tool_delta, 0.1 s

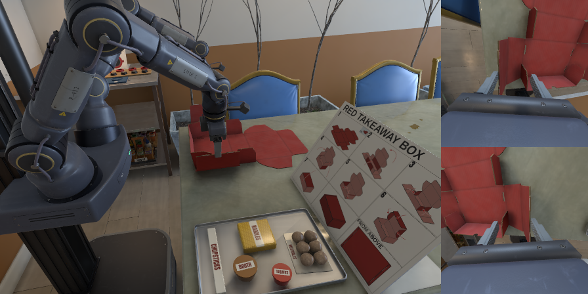R -36 433 717, -3 97 24, 14 24 -96, 70. L -89 432 1078, 3 97 -24, 13 -24 -96, 71. Base. Camera 571, -3 52 85, 100 5 0

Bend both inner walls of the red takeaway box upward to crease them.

R500497499500500500499 L500504500499500500499 B500500500
